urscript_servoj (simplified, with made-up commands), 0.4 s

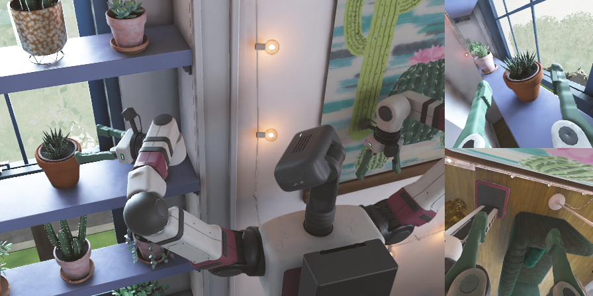R joints 14 135 117 -43 84 -157, 270 -288 1131, 0 0 -100, 0 -100 0, 100. L joints 27 142 116 -115 84 -94, 354 483 1321, 50 86 -12, 87 -50 1, 100. Torso joints 703. Camera -727 433 2090, 77 -20 -61, -26 -97 0
right: servoj([0.2479, 2.3557, 2.0458, -0.7556, 1.4635, -2.7386])
right: rq_move(0)
left: servoj([0.4656, 2.4740, 2.0232, -2.0069, 1.4678, -1.6460])
left: rq_move(0)
set_torso([0.703])

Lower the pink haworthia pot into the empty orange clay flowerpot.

left: servoj([0.6058, 2.4856, 2.0516, -1.8838, 1.4942, -1.7506])
